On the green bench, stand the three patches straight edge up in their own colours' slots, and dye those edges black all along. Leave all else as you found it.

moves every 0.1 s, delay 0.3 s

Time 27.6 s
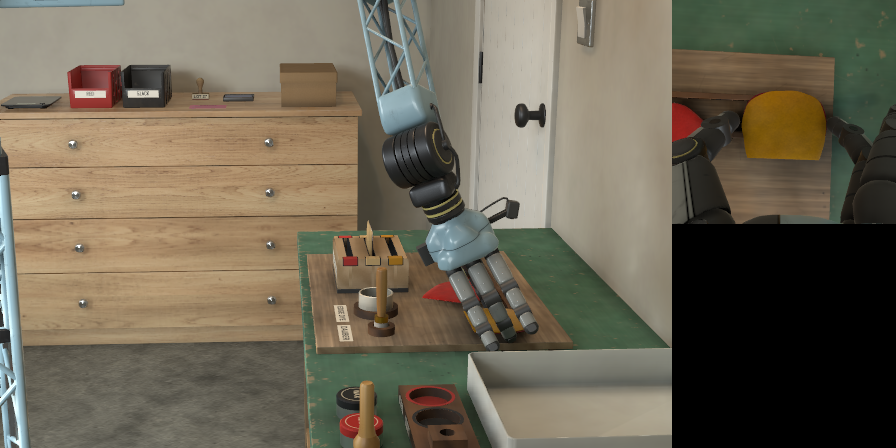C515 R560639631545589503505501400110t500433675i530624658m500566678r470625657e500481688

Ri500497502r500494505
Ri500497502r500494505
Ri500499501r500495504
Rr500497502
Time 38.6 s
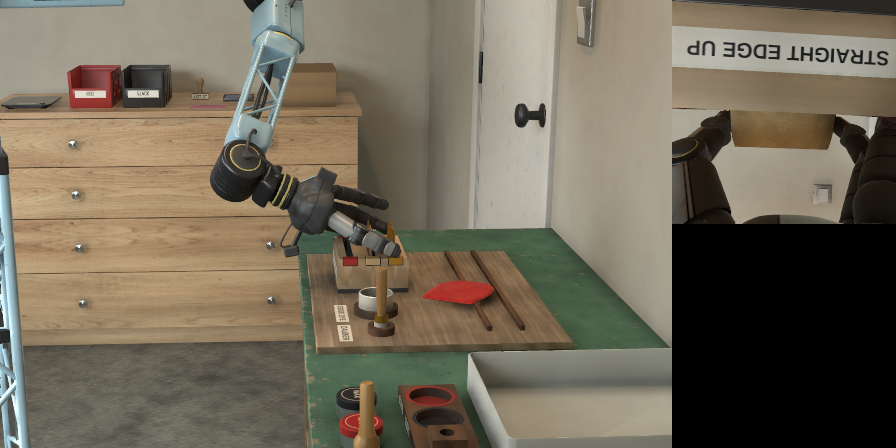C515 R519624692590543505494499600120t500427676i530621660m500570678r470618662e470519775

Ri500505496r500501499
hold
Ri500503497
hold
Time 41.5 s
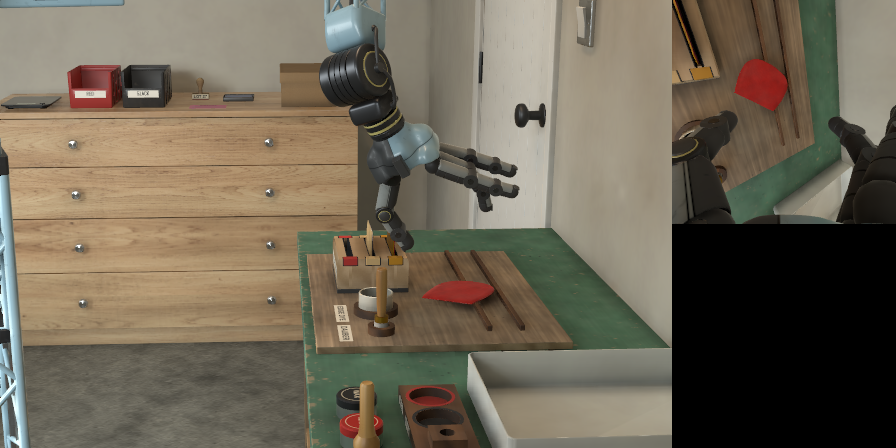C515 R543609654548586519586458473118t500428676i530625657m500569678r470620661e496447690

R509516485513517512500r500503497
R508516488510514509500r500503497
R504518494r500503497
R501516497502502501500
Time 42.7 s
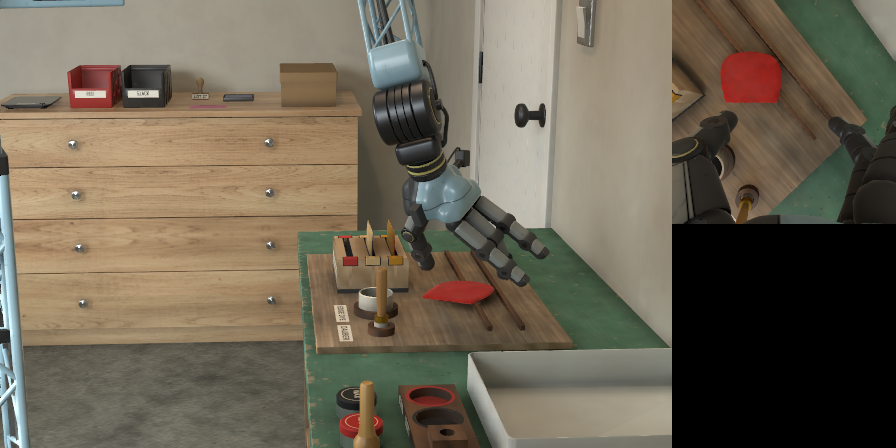C515 R548622644535589528576491436118t500428676i530625657m500569678r470622659e495459672

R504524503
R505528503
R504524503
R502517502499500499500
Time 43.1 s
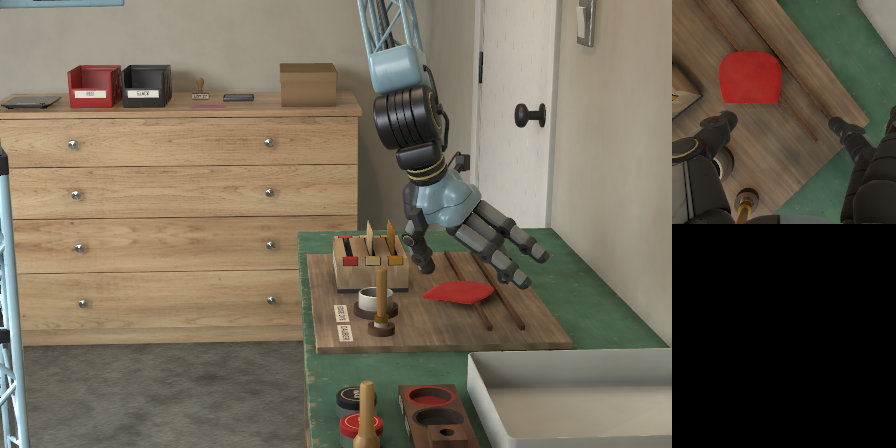C515 R549626645534589529576491436118t500428676i530625657m500569678r470624657e496464672

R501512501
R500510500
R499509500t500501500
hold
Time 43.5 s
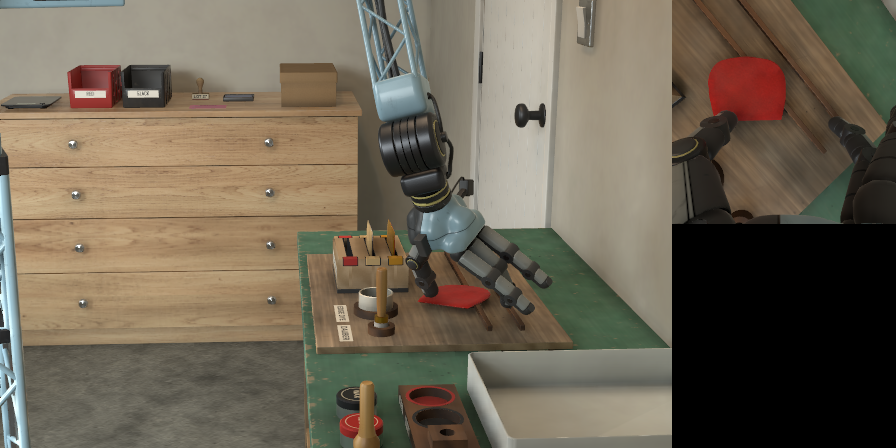C515 R550635646535589528576491436118t500428676i530625657m500569678r470624657e496471671

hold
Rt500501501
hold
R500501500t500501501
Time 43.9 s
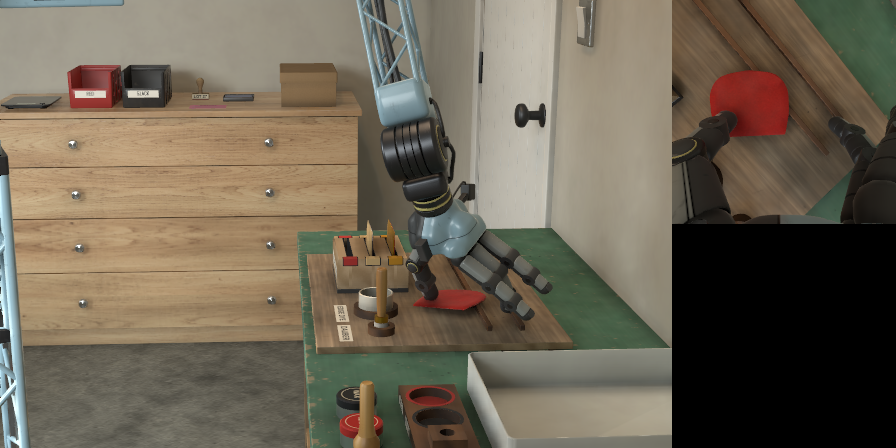C515 R550636646533589530576493436118t500428675i530625657m500569678r470624657e496472671

R500493501
R498484503
R493476507
R486477512498499497500
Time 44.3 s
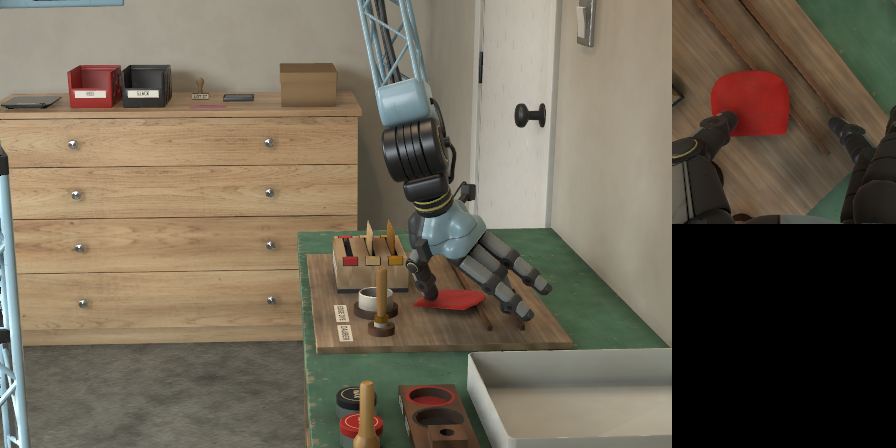C515 R550636646533590530576493436118t500428676i530625657m500569678r470624657e496471671

R480483518497498497500t500499500
R480490517
R486493512499499499500
R493497506
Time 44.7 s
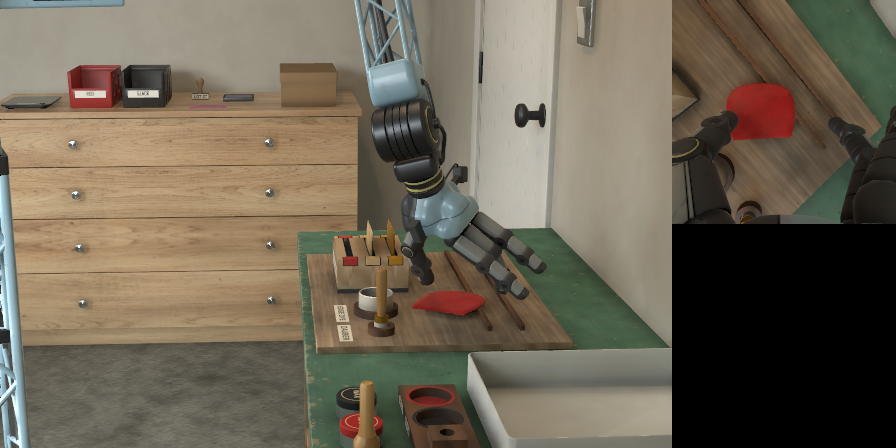C515 R546628649536589527576488437117t500429676i530625657m500569678r470624657e495460674

hold
R499501500500500500500
hold
R500500500
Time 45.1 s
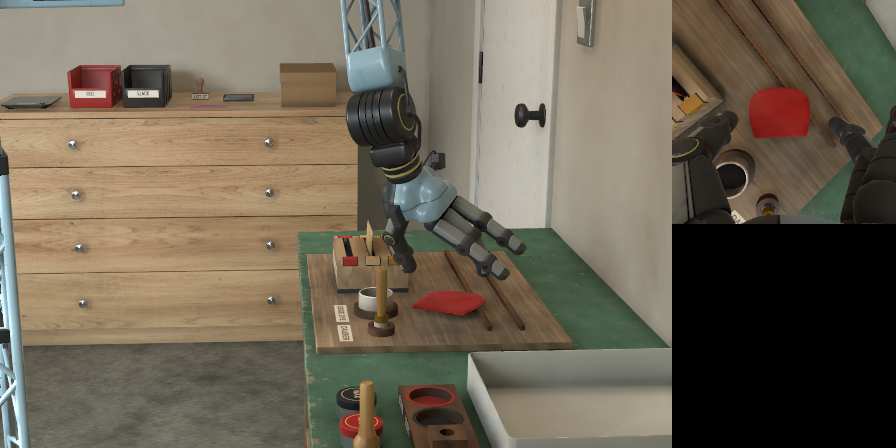C515 R541625653538589526577486438118t500428676i530625657m500569678r470624657e495456675

hold
hold
hold
R500500501
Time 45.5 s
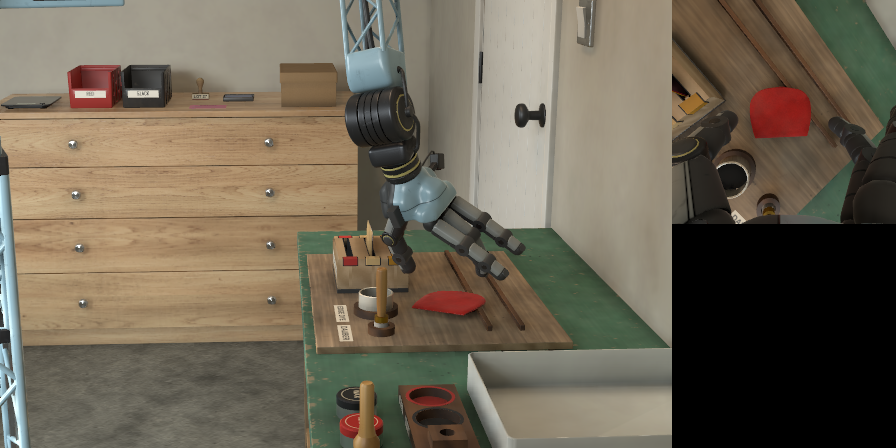C515 R541625653538589526577486438118t500428676i530625657m500569678r470624657e495456675

hold
hold
hold
R500506498
R501513496
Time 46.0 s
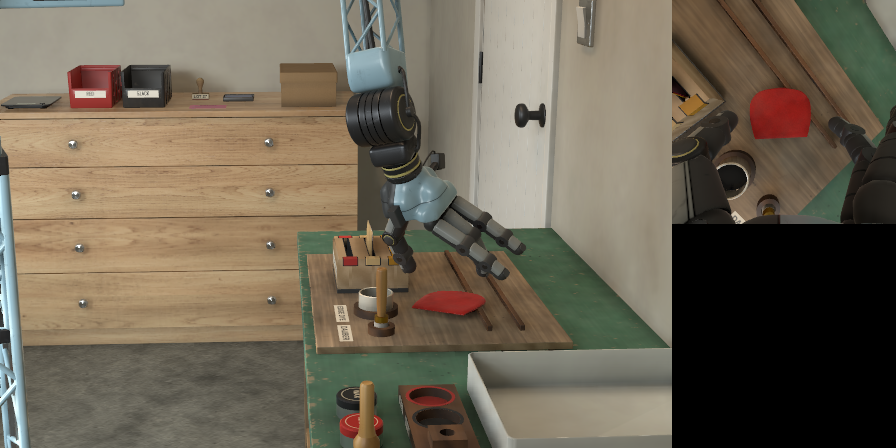C515 R542625654538589526577486438118t500428676i530625657m500569678r470624657e495456675

R501518495500499500500
R502518496
R500516497
R501513498
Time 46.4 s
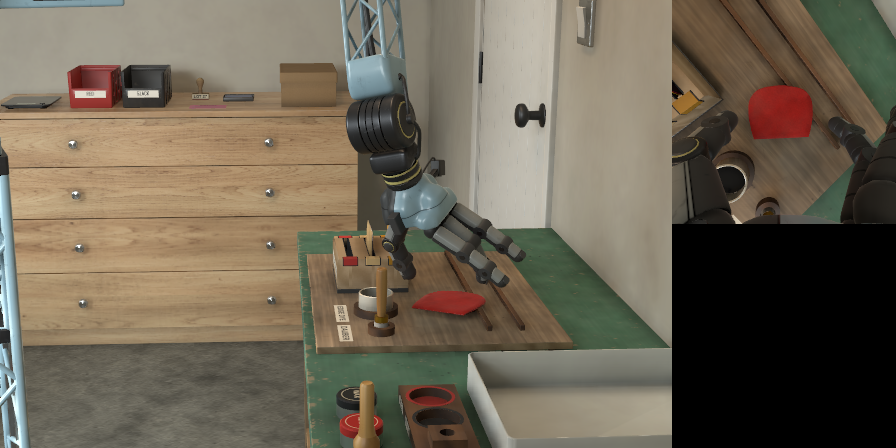C515 R542629653537589526577486438118t500428676i530625657m500569678r470624657e496461674

R500511499
R500509500
R500505500
hold
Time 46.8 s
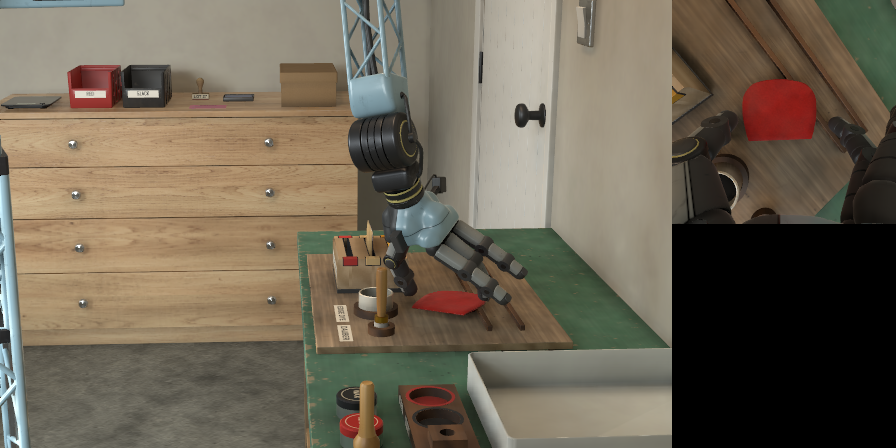C515 R542636652537589527578486438118t500428676i530625657m500569678r470624657e496467673

hold
hold
R505503498
R511502495499500498500
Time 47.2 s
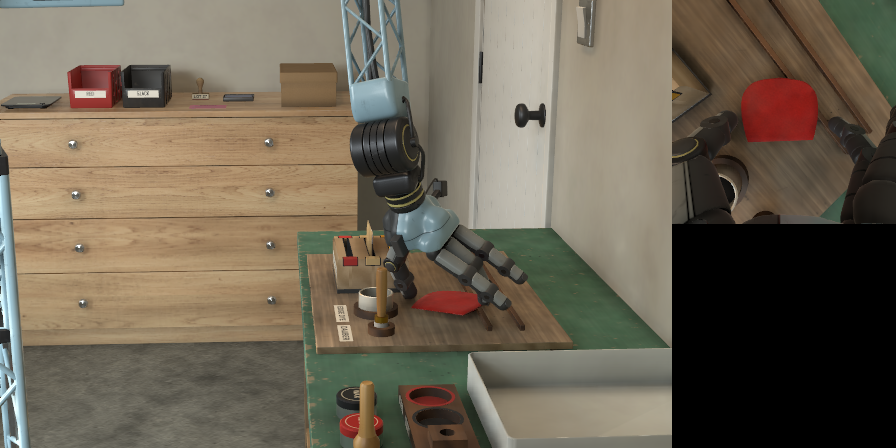C515 R542636651536589527578488438118t500428676i530625657m500569678r470624657e496467672

R516501493t500502500
R517500492
R517500493t500505500
R518500493
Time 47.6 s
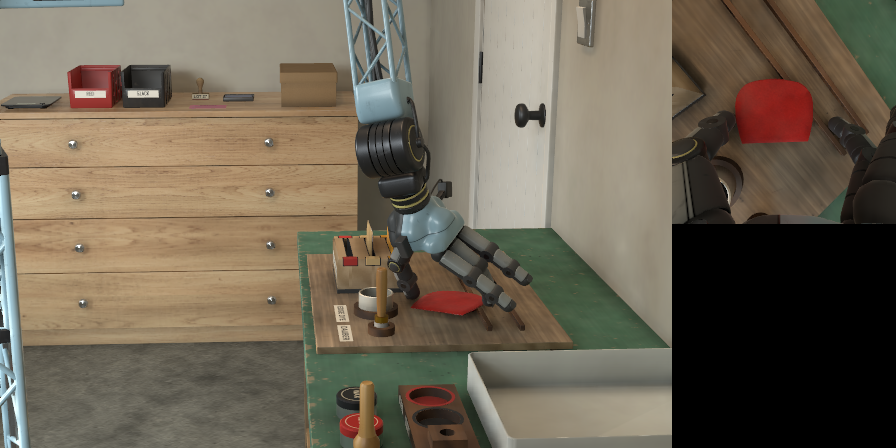C515 R545636650536589528578488438121t500425676i530625657m500569678r470624657e496469672

R518500492
R517500491t500503501
R517500492
R517500492
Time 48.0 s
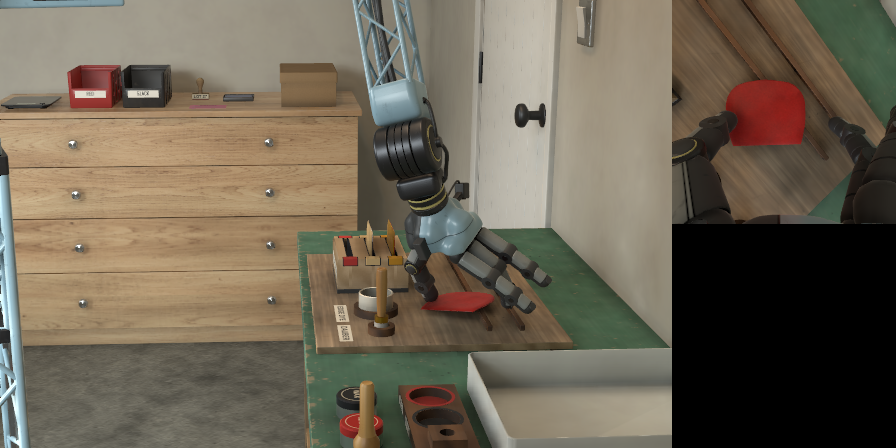C515 R552636647537589527578487438118t500428675i530625657m500569678r470624657e496471671

R516500493
R514501494
R509501496
hold
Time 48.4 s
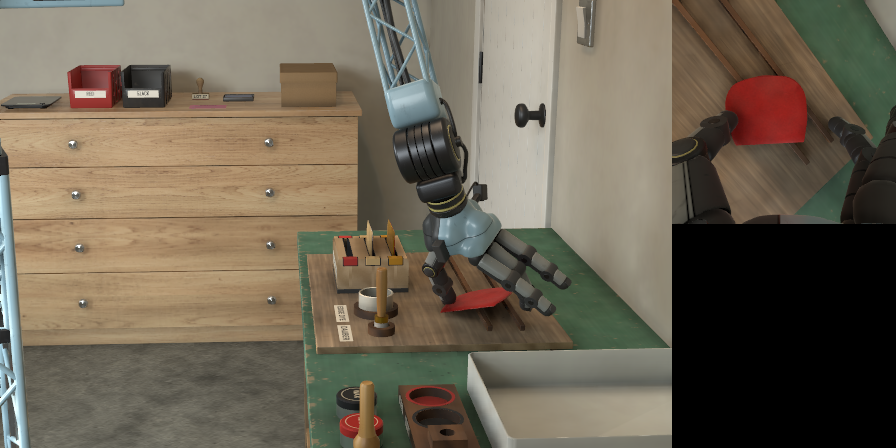C515 R559636643537589527578487438118t500428676i530625657m500569678r470624657e496475671

hold
hold
R499494500t500501500
R498488501
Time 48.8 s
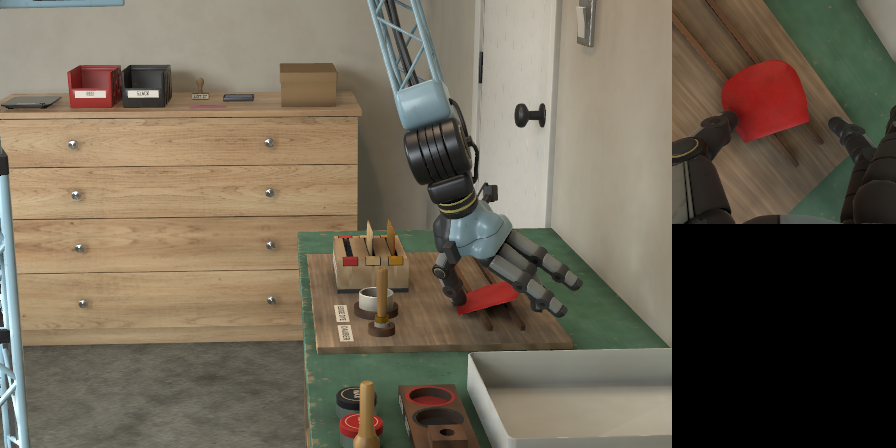C515 R561636642537589527578486438117t500429676i530625657m500569678r470624657e496476671

R498485503500496501500t500499500
R498488505501492502500
R499491507502485504500
R499494508503481506500
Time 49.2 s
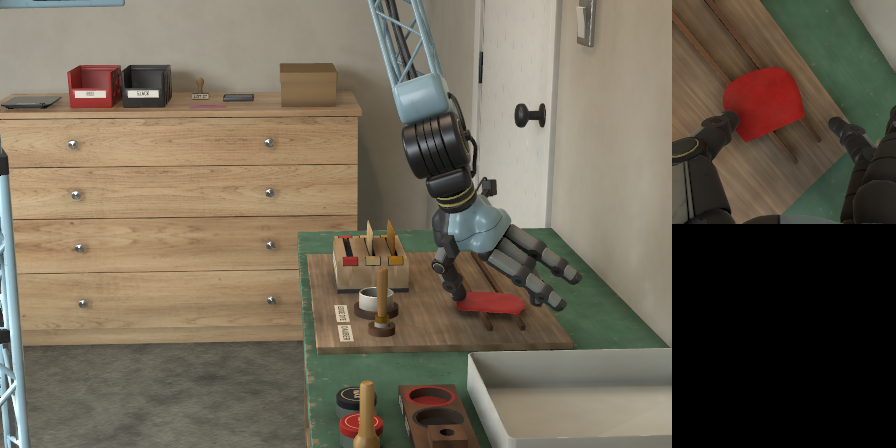C515 R560632643537589528578486440116t500430676i530625657m500569678r470624657e496472672

R499496508503479507500
R499497507503481506500
R499498506503486504500
R499498503502491503500
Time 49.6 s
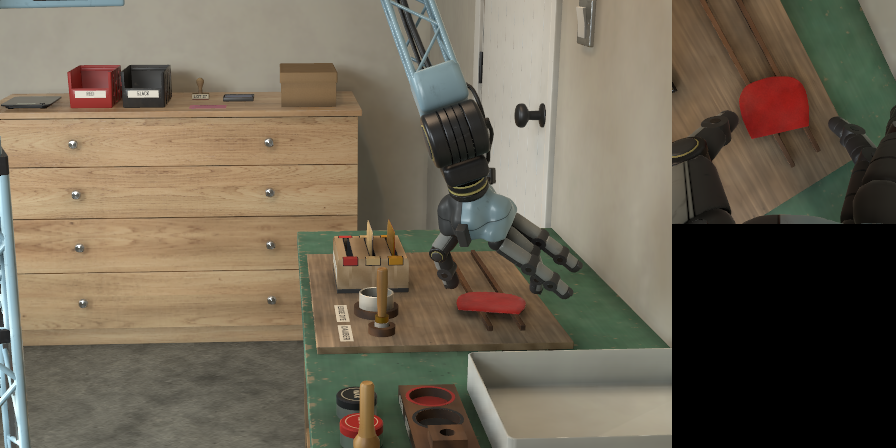C515 R560629646522590538591494460117t500429676i530625657m500569678r470624657e497476674

R499499502
hold
R500499500500500500500
hold
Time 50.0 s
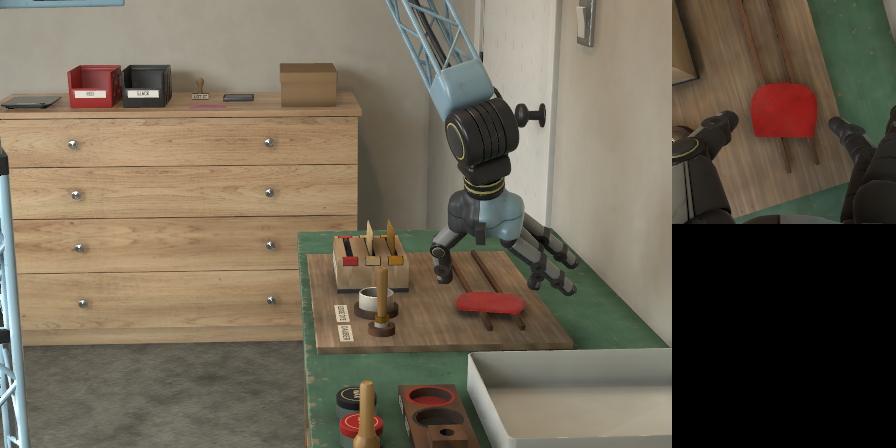C515 R559628648512590543597500474117t500429676i530625657m500569678r470624657e497481675

R500501500
R501506502500499500500
R502512503
R502516504500498500500
R502516504
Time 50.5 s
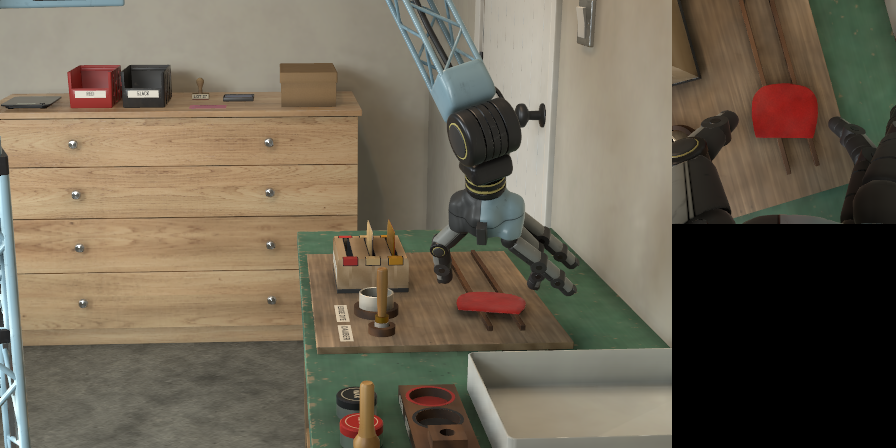C515 R559629648512590543597500474117t500429676i530625657m500569678r470624657e497482675

R501514503500499499500e499513495
R501511502e499510494
R500510500
R500508500500500500500
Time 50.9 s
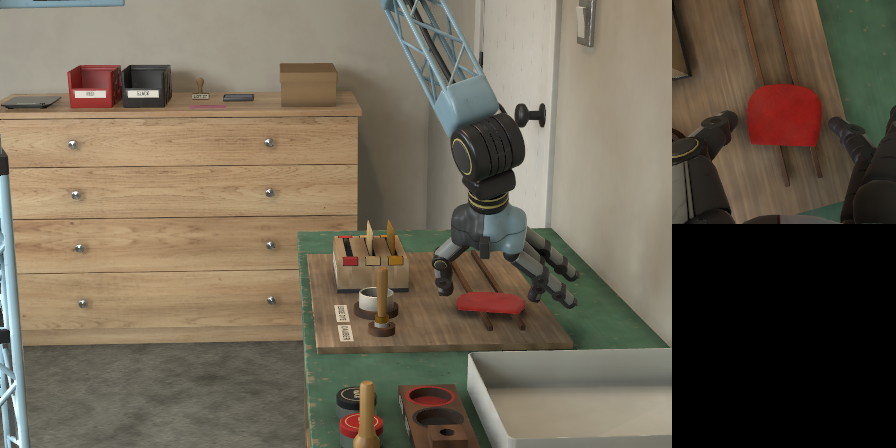C515 R560635650511589543597500476117t500429676i530625657m500569678r470624657e497488674

R500505500
hold
R499502500
hold
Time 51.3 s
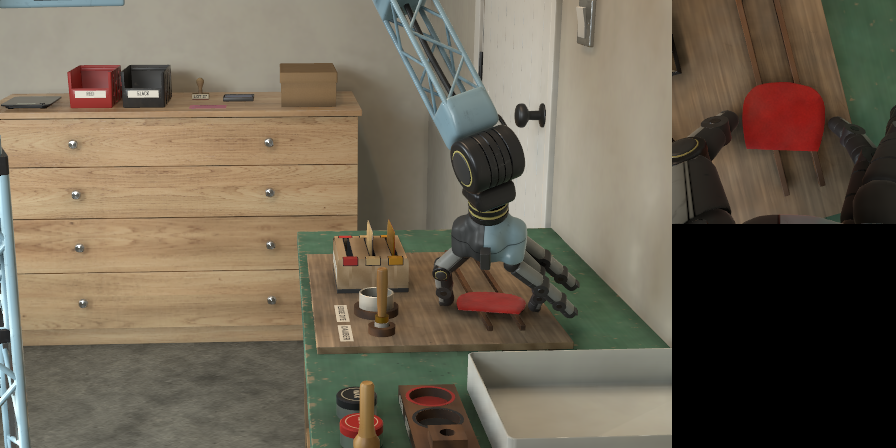C515 R560638650511589544597500477117t500429676i530625657m500569678r470624657e496491673

Rt500502500m500499500
Rt500505500m500495500
Rt500509500m500492500
Rt500508500m500496500
Rt500503501i500497502m500496501r500498502
Rt500503501i500493506m500496501r500494505
Ri500493506r500493506
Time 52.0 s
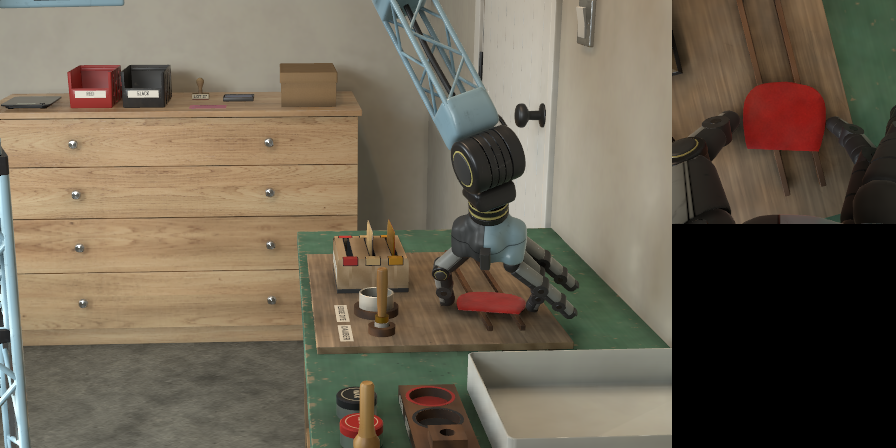C515 R560638649510589544597500477109t500433676i530625657m500565678r470624657e496491673

Ri500493505m500496500r500492506
Rt500503500i500492506m500496500r500492506
Rt500504500i500493505m500496500r500492505
hold
R500501501
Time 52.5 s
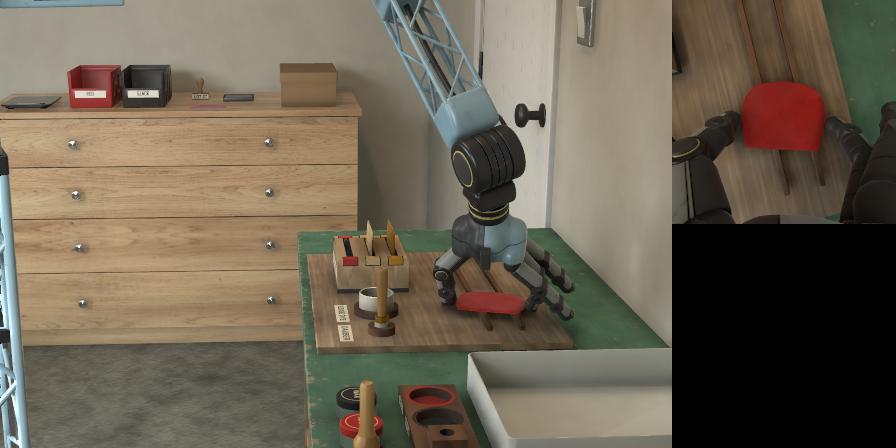C515 R560638649511589544597500477107t500433676i530616664m500564678r470616664e496491673

R500496501t500504500i500498501m500495500r500499501
R499487501
R497474502t500504500r500499501
R495464504499498498500m500495500
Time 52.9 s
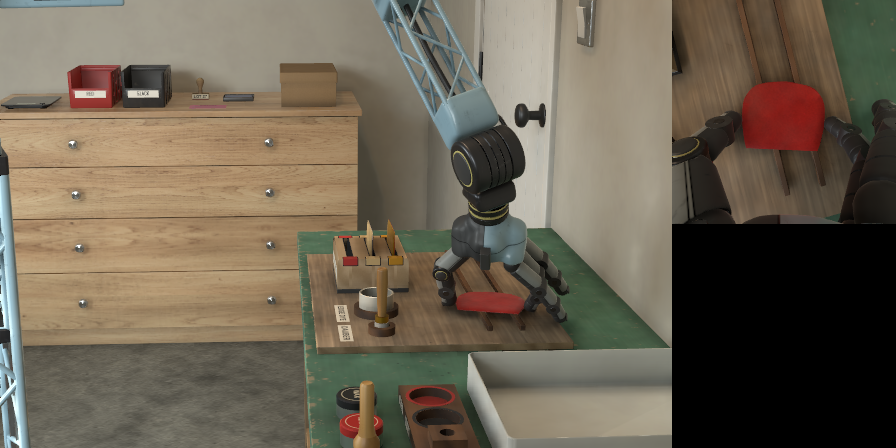C515 R560638650511589543597500477106t500434676i530610668m500563678r470610667e496490674

R489465508496493492500
R483470511493488486500e499442509
R480474512491486484500e494440500
R480477513491486486500e491447492
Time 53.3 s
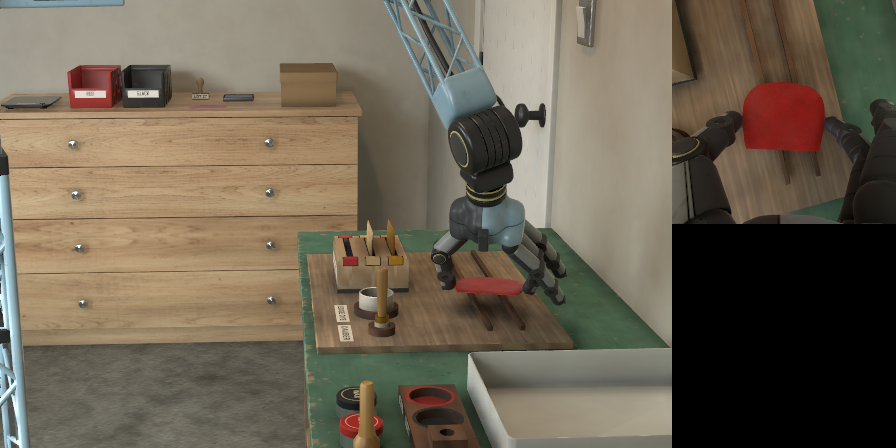C515 R559627651512590543598497478105t500435676i530609669m500563678r470609668e498475677

R481479512491487487500
R482481512492487487500
R482480513492488487500
R482482512493488488500
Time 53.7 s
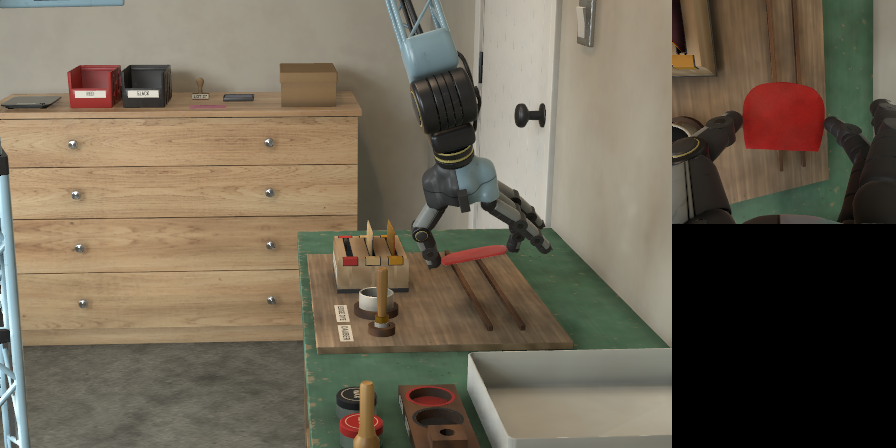C515 R551617656525590535597474499105t500435676i530609668m500563678r470609668e494453675

R482483512493488489500e494477505
R482484511493488488500e499483520
R482484514493488487500e503489532
R480485514492487485500e506495540
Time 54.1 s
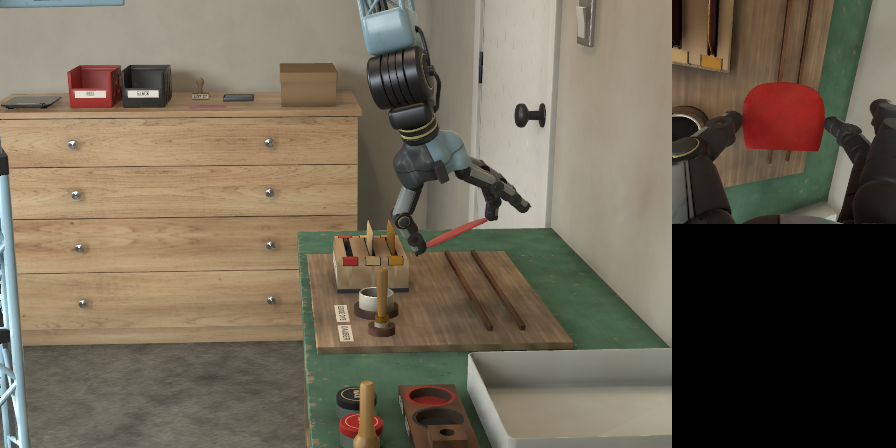C515 R544609660536588530589457518105t500435676i530609668m500563678r470609668e490440673

R478485514490485484500e508502548
R477486515489485483500e509508551
R476488518485485483500e507510550
R474491519482485483500e505512546
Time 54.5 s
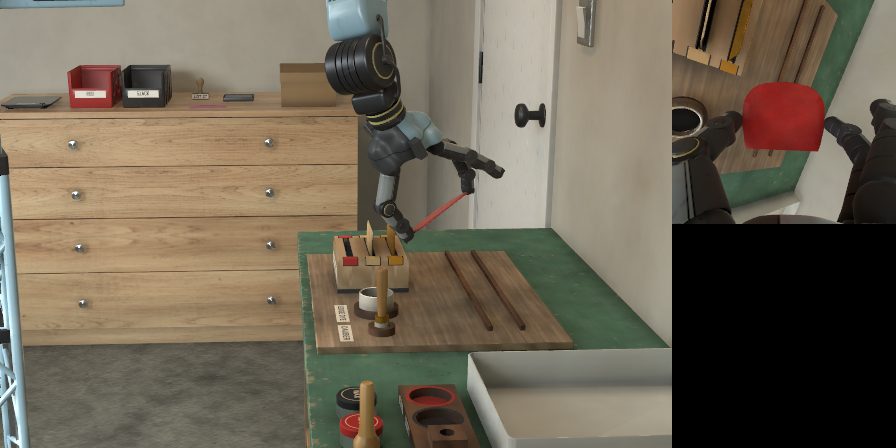C515 R536603666548583528574445538105t500435676i530609668m500563678r470609668e492437688

R472494520479486483500e505518551
R470497522476486483500
R469502524473486482500
R468506524472485481500
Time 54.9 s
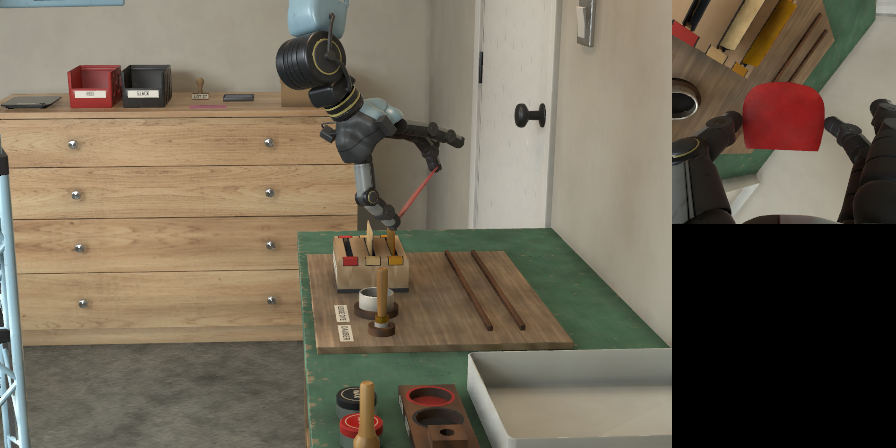C515 R527598672561576522549441564105t500435676i530609668m500563678r470609668e494441708

R467509522472485481500
R468511522472486482500
R470512521474487482500
R473514519477488484500
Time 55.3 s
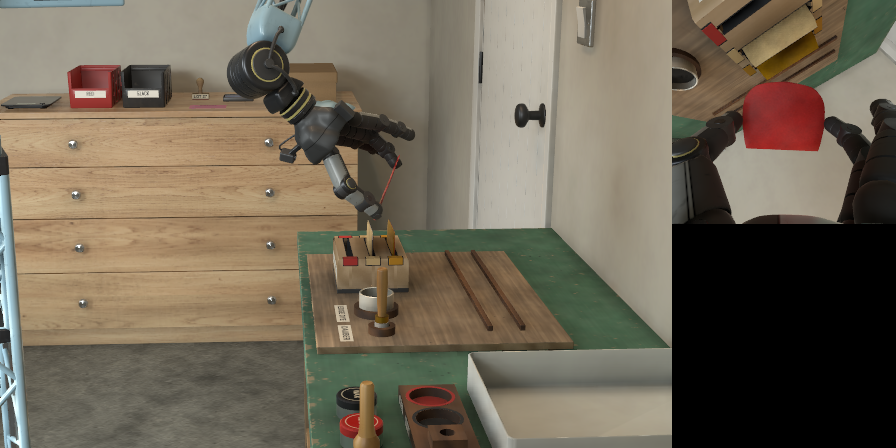C515 R514598681575565510521462590105t500435676i530609668m500563678r470609668e495460733

R478517515482490487500
R487520510490494492500
R495521505
R499515501500500498500
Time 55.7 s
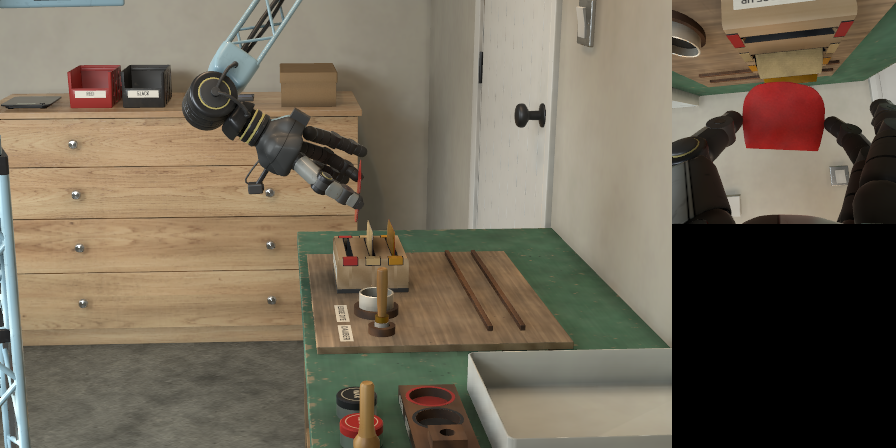C515 R503602688587549504498495600105t500435676i530609668m500563678r470609668e491487749

hold
hold
hold
hold
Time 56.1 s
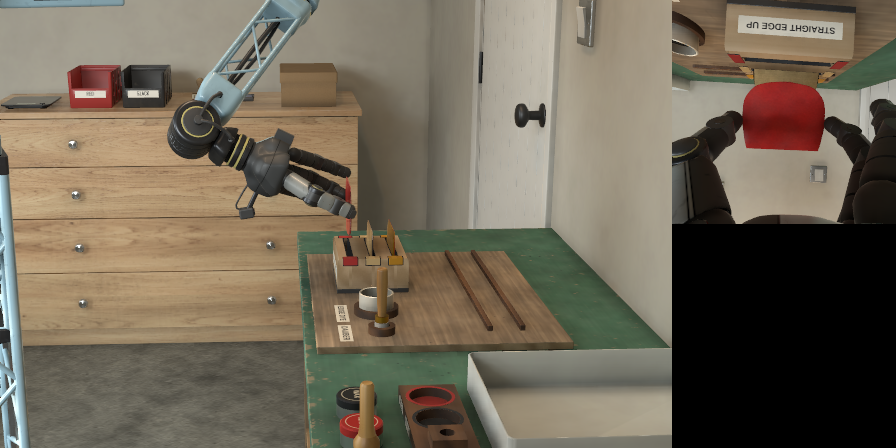C515 R501609690589544504495501600105t500435676i530609668m500563678r470609668e490495750

hold
hold
R499500500
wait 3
R500507501500500501500
R500513501
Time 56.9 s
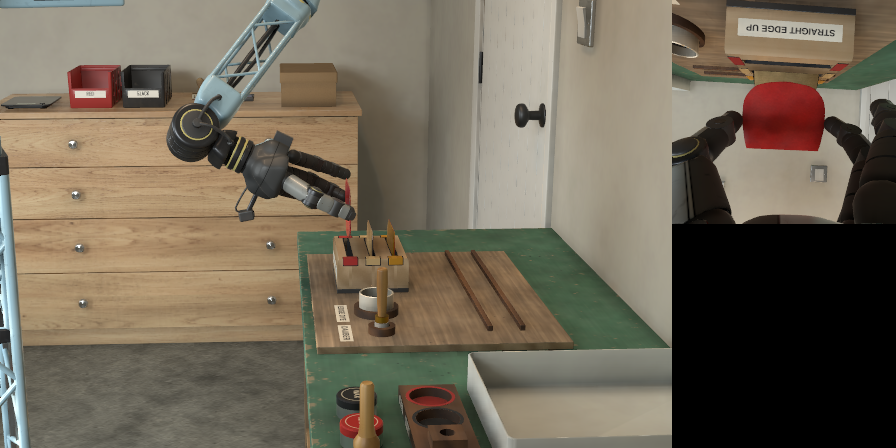C515 R500609690589545505495500600105t500435676i530609668m500563678r470609668e490495750

R499515501500500501500
R499513501
R499512500
R500512500
R501515500
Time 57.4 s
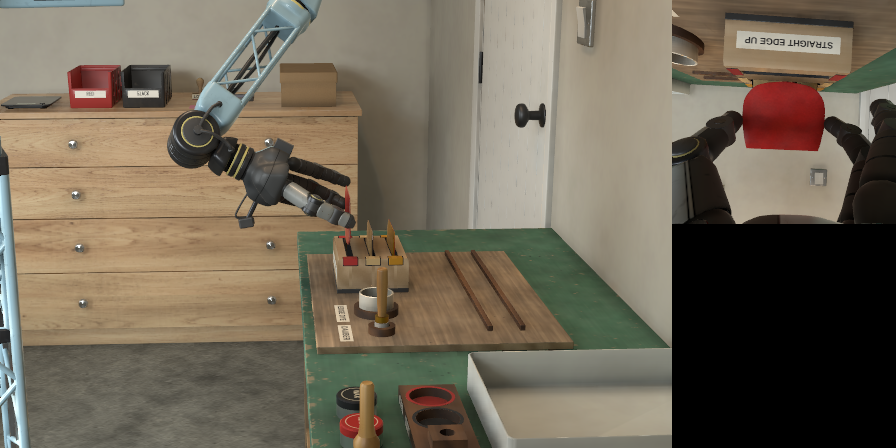C515 R500613690589546505495500600105t500435676i530609668m500563678r470609668e490499750

R501518500
R500518500
R499516500
R499509500
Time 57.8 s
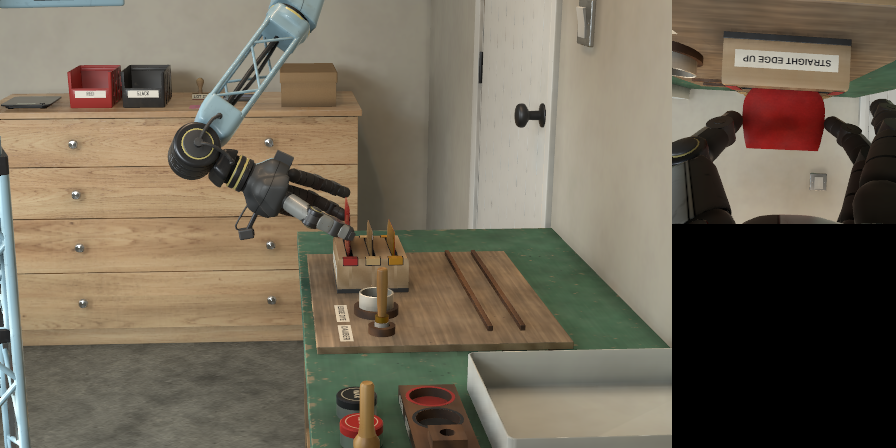C515 R500619691589546505495500600105t500435676i530609668m500563678r470609668e489504749

R499504500t500503500m500496500
Rt500501500m500499500
Rt500499500m500501500
hold
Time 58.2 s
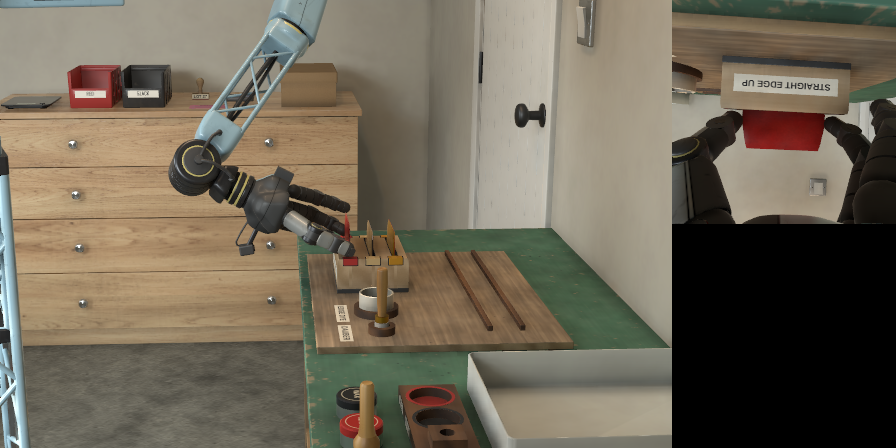C515 R500625690589546505495500600105t500435676i530609668m500563678r470609668e489508748

Rt500499500m500501500
Rt500498500m500501500
Rt500496500i500506496m500503500r500506496
Rt500493500i500510493m500507500r500510493
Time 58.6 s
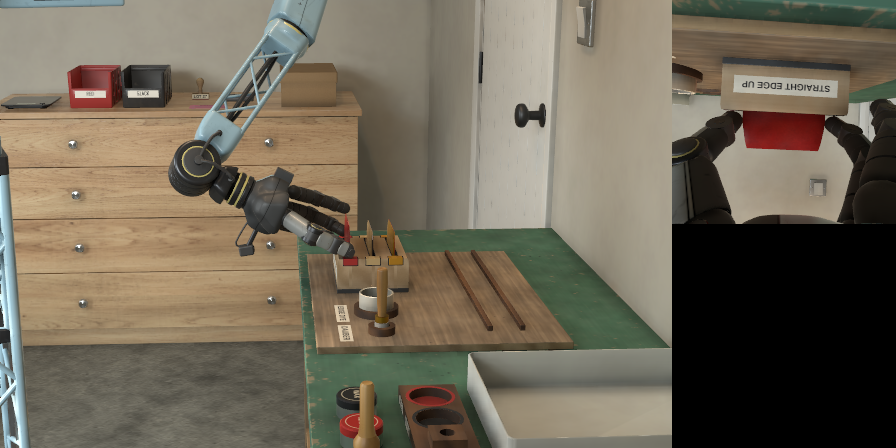C515 R500625690589546505495500600107t500434676i530609668m500564678r470609668e489508748

Ri500511492r500512491
Ri500509493r500509493
Ri500506495r500506495
Ri500504497
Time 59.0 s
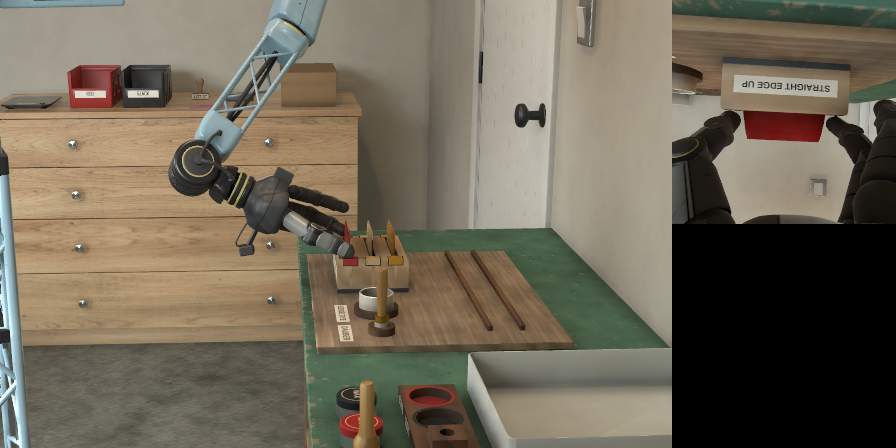C515 R500625690589546505495500600116t500429676i530616664m500569678r470616664e489508748

hold
Rt500499500i500501499r500501499
hold
hold
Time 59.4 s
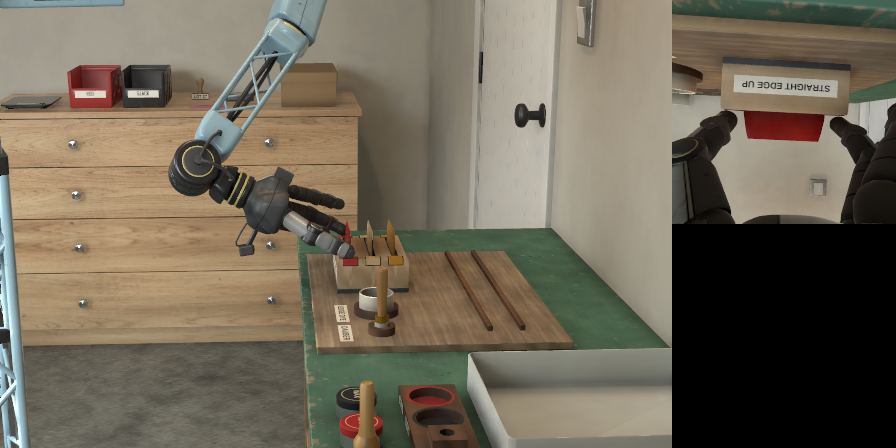C515 R500625690589546505495500600121t500427676i530624657m500571678r470624658e489508748

R500491500i500503497
R500481500
R499468500
R498460498500500501500t500502500i500503497m500498500
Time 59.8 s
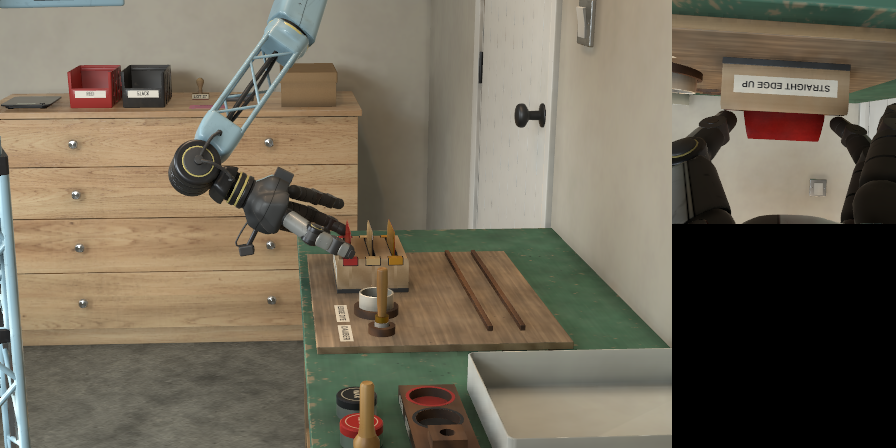C515 R500624690589546505495500600121t500427676i530622660m500571678r470624657e489507748

R496459488500500503500t500505500m500494500e505467500
R495466476500500505500t500509500m500491500e507473492
R499481459500499509500t500511500m500489500e509484481
R504495448500499512500m500489500
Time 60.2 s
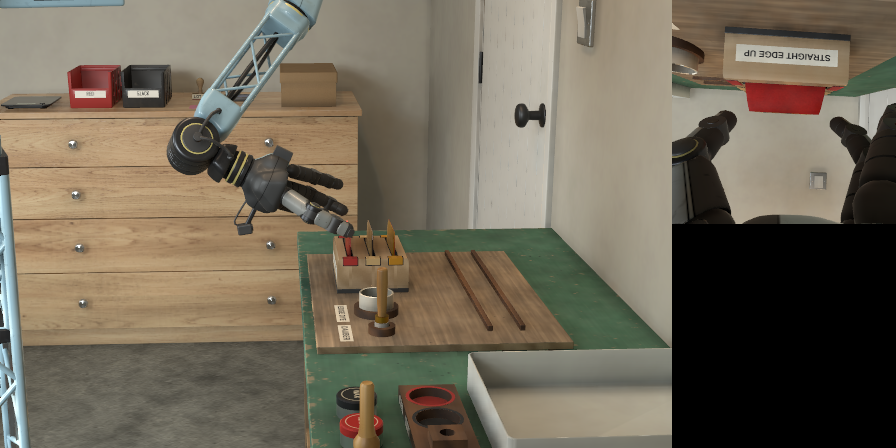C515 R499611690588547504495500600120t500427676i530622660m500570678r470624657e490495751

R506503442500500514500t500506500m500489500
R506505441500500515500t500505500m500489500
R505504442500500515500t500507500m500489500
R506504442500500515500t500508500m500489500
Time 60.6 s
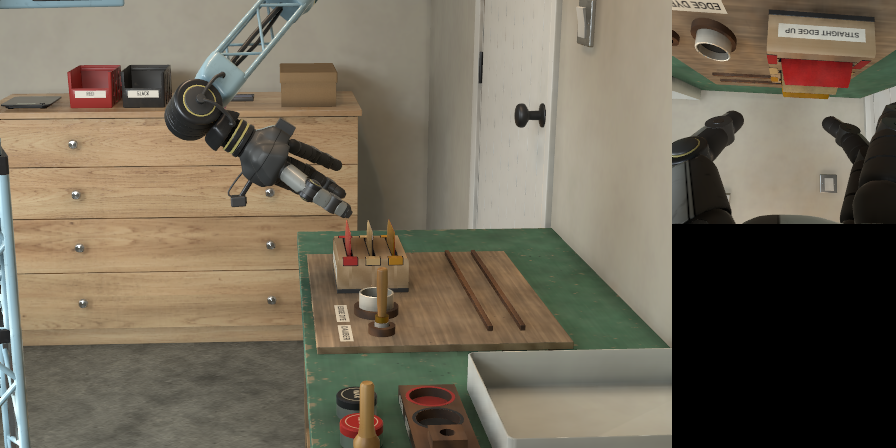C515 R499605673581559506494499600097t500437676i530621660m500557678r470624657e494490741

R506504442500501515500t500509500m500488500
R506504443500500515500t500509500m500488500
R506503447500500514500t500509500m500488500
R505503453499500512500t500510500m500490500e503504475
